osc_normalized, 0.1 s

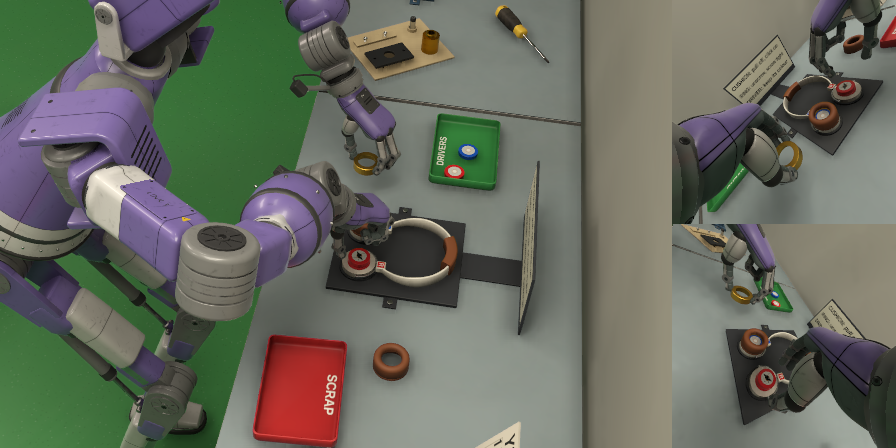R 446 -41 84, 0 0 -100, 71 71 0, 48, tips 15 15 124, 24 78 126, 6 78 125, -10 40 66. L 429 164 80, 0 0 -100, -92 39 0, 38, tips 14 -20 124, 23 -73 125, 5 -74 125, -11 -43 55. Base. Camera 556 -1113 1274, -9 68 -73, 99 17 3

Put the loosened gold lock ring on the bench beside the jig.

[0.000, 0.030, -0.033, 0.000, 0.000, 0.000, 0.00, 0.000, 0.000, 0.000, 0.000, 0.000, 0.000, 0.000, 0.000, 0.000, 0.000, 0.000, 0.000, 0.000, 0.022, -0.091, -0.001, 0.002, -0.147, 0.51, 0.000, 0.007, 0.000, 0.000, 0.000, 0.000, 0.000, 0.000, 0.000, 0.000, 0.000, 0.000, 0.000, 0.000, 0.000]
